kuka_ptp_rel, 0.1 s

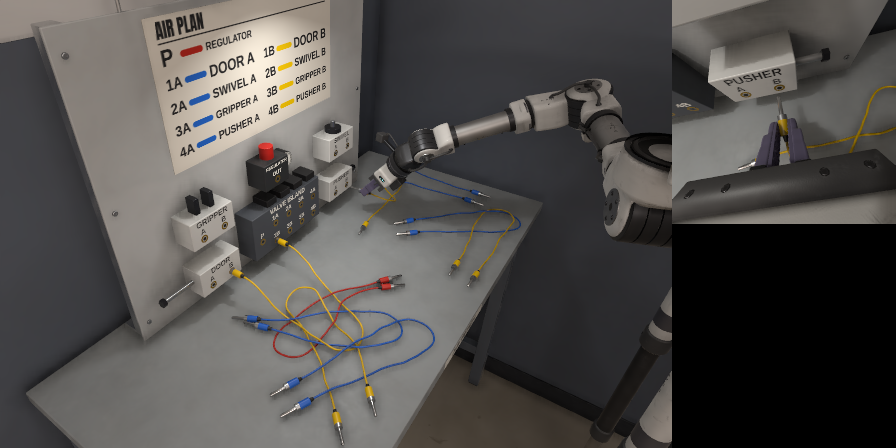R joints 68 98 -109 103 -119 38 51, 854 -162 910, 66 3 -75, 4 -100 0, 12. Torso joints 679. Base. Camera 288 804 1576, 47 -67 -57, -82 -57 0

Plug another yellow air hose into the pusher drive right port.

PTP_REL {A1 -0.83, A2 -0.26, A3 0.23, A4 -1.05, A5 -0.20, A6 0.74, A7 0.79}
GRIP(0.2)
